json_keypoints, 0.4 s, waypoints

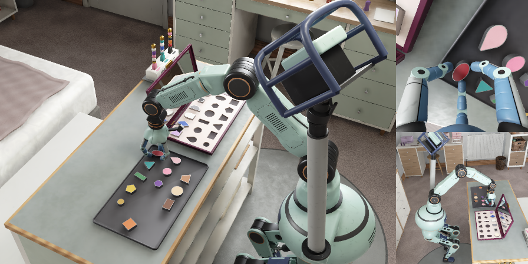R 537 59 22, 1 0 -100, -15 99 0, 40, tips 0 -28 146, 24 14 146, -25 14 146. Base. Camera -97 1076 1272, 30 -66 -69, -90 -44 2
{"arm": {"points": [535.4, 58.5, 142.4, 541.3, 28.9, 22.4, 532.1, 88.3, 22.3], "thumb": [0.0, -27.8, 146.4], "index": [24.3, 13.6, 145.9], "middle": [-24.7, 14.3, 146.3]}, "base": [0.0, 0.0, 0.000]}

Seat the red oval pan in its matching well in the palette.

{"arm": {"points": [535.4, 58.5, 142.5, 540.7, 33.6, 22.6, 532.9, 83.6, 22.5], "thumb": [0.0, -23.7, 146.2], "index": [21.0, 12.5, 146.2], "middle": [-20.8, 12.0, 146.1]}, "base": [-0.2, 0.0, 0.000]}
